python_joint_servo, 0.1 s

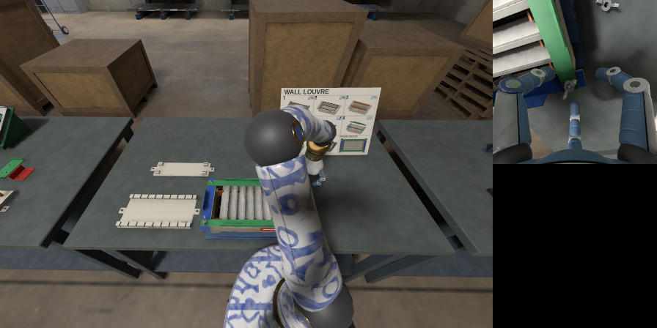R joints -38 38 -64 113 41 56 -1, 465 -79 930, 0 1 -100, 70 -71 -1, 70, tips 0 -43 146, 38 22 146, -37 22 146. Torso joints 522. Base. Head 0 49. Camera 18 151 1544, 66 0 -75, 0 -100 0
arm.servo_j([-0.658, 0.655, -1.110, 1.974, 0.722, 0.982, -0.020])
arm.gripper.move(0.070)
arm.move_thumb(0.000, -0.043, 0.146)
arm.move_index(0.038, 0.022, 0.146)
arm.move_middle(-0.037, 0.022, 0.146)
torso.move(0.522)
base.move(0.000, 0.000, 0.000)
head.move(0.002, 0.851)

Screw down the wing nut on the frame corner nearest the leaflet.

arm.servo_j([-0.645, 0.661, -1.107, 1.951, 0.720, 0.996, -0.018])
arm.gripper.move(0.071)
arm.move_thumb(0.000, -0.043, 0.147)
arm.move_index(0.038, 0.022, 0.147)
arm.move_middle(-0.038, 0.022, 0.147)
